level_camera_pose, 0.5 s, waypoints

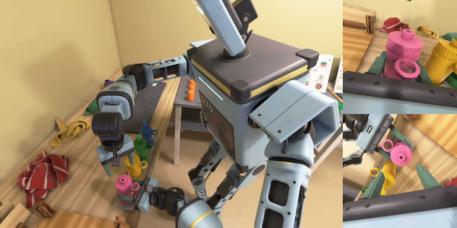R -182 535 371, 0 100 -1, -82 -1 -57, 74. L -178 647 348, -94 17 31, 32 1 95, 57. Base. Camera 718, 0 61 79, 100 -1 0
R454634343500600499418499443074 L455662337406517531532501595057 B500500500

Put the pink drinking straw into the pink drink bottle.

R450627378500600500429500429074 L455662337406517531532501595048
